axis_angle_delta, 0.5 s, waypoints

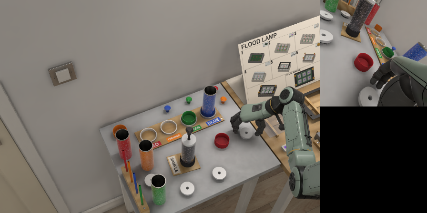R 577 -11 33, 0 0 -100, 46 89 0, 65, tips 19 14 149, 30 98 150, 8 98 150, -13 49 79. Camera -217 495 1339, 60 -11 -79, -21 -98 -2

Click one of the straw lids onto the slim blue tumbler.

position: 0.0 0.0 -1.0; rotation: -0.48 -0.87 0.06 0.1; gripper: 4.9; thumb: 0.0 0.7 0.0; index: 0.0 -0.9 0.0; middle: 0.1 -1.0 0.0; ring: 0.0 0.0 0.0
